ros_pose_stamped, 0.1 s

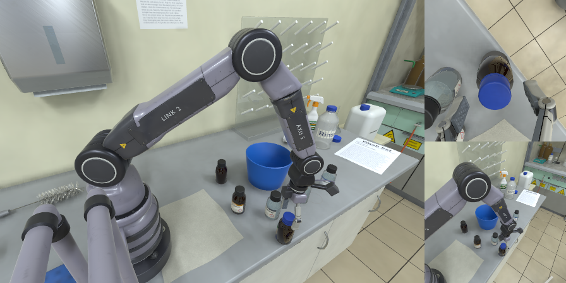R 413 -185 109, 0 0 -100, -40 -92 0, 62. Camera 24 -421 591, 42 75 -51, 87 -49 0
pose: {position: {x: 0.4130, y: -0.1847, z: 0.1093}, orientation: {x: -0.979, y: 0.203, z: 0.003, w: 0.002}}
gripper: {position: 0.0620}

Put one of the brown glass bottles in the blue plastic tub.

pose: {position: {x: 0.4134, y: -0.1845, z: 0.1075}, orientation: {x: -0.979, y: 0.203, z: 0.002, w: 0.001}}
